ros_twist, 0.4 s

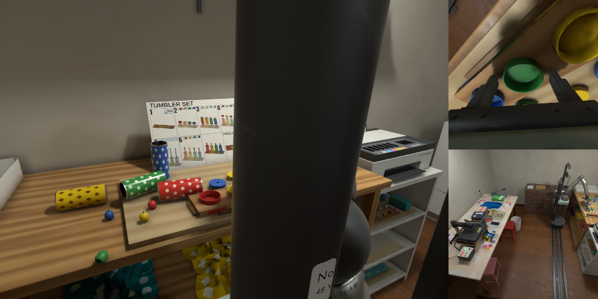R 454 -205 59, 21 -15 -97, 59 81 0, 81. Base. Camera -148 221 419, 86 -40 -33, -42 -91 1

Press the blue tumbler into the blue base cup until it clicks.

twist: {linear: {x: 0.094, y: 0.109, z: 0.127}, angular: {x: 0.05, y: 0.09, z: 0.29}}
gripper: {position: 0.081}
cmd_vel: {linear: {x: 0.000, y: 0.000}, angular: {z: 0.000}}
